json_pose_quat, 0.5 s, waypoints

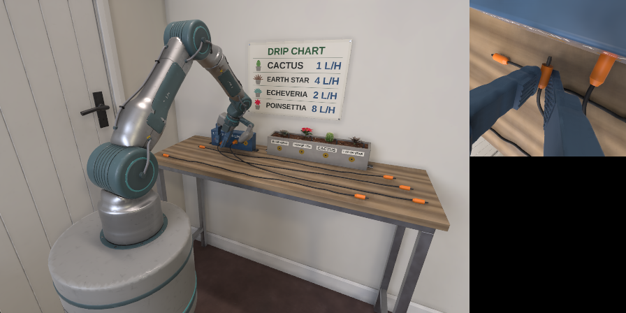R 638 113 37, 8 46 -88, 9 -89 -45, 11. Base. Camera -310 -525 432, 80 48 -37, 51 -86 -1
{"arm": {"position": [0.638, 0.113, 0.037], "rotation": [0.236, -0.970, -0.033, -0.050], "gripper": 0.011}, "base": [0.000, 0.000, 0.000]}

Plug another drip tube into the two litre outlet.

{"arm": {"position": [0.659, 0.115, 0.039], "rotation": [0.236, -0.972, -0.018, -0.004], "gripper": 0.000}, "base": [0.000, 0.001, 0.000]}
